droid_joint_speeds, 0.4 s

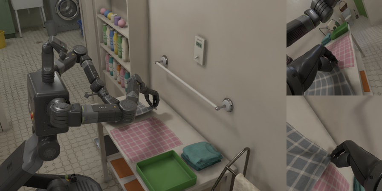R joints 88 9 -80 73 38 -84 48, 648 -25 822, 4 -29 -96, 99 15 0, 0, tips 16 43 123, 22 56 126, 4 54 125, -12 49 122, -28 51 109. L joints 108 39 -118 128 29 -19 60, 384 -27 821, 11 -33 -94, -29 89 -35, 0, tips 12 -48 121, 18 -54 125, 4 -55 126, -13 -49 122, -27 -50 109. Torso joints 183. Base. Camera -90 -1461 1841, 37 78 -50, 90 -44 -2

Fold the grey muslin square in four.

[0.03, 0.09, 0.19, 0.02, 0.16, 0.09, -0.09, 1.00, 0.000, 0.000, 0.000, 0.000, 0.000, 0.000, 0.000, 0.000, 0.000, 0.000, 0.000, 0.000, 0.000, 0.000, 0.000, 0.58, -0.28, -0.27, -0.06, 0.55, 0.12, -0.02, 1.00, 0.000, 0.000, 0.000, -0.001, 0.003, -0.001, 0.000, 0.000, 0.000, 0.000, 0.000, 0.000, 0.000, 0.000, 0.000, 0.000, 0.000, 0.000, 0.000]
